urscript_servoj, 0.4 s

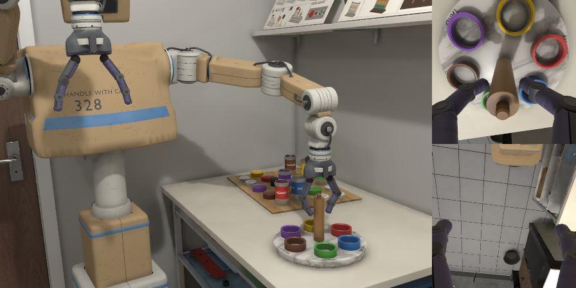R joints 141 -2 -118 71 -85 57 62, 394 -113 469, 0 0 -100, 0 100 0, 126, tips 0 -74 146, 0 74 147. L joints 80 46 -97 54 -74 3 -5, 439 472 113, 0 0 -100, 25 97 -1, 38, tips 0 28 146, 0 -27 147. Torso joints 622. Base. Camera 1365 -340 568, -86 46 -21, 48 88 -4
servoj([2.4561, -0.0321, -2.0667, 1.2319, -1.4791, 0.9866, 1.0753]) # right
rq_move(0) # right
set_thumb([0.000, -0.074, 0.146]) # right
set_index([0.000, 0.074, 0.147]) # right
servoj([1.4002, 0.7958, -1.6918, 0.9449, -1.2985, 0.0464, -0.0928]) # left
rq_move(178) # left
set_thumb([0.000, 0.028, 0.146]) # left
set_index([0.000, -0.027, 0.147]) # left
set_torso([0.622])
set_base([0.000, 0.000, 0.0000])

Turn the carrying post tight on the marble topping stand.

servoj([2.4542, -0.0310, -2.0642, 1.2336, -1.4794, 0.9835, 1.0769]) # right
servoj([1.3947, 0.7965, -1.6808, 0.9421, -1.3007, 0.0407, 0.8383]) # left
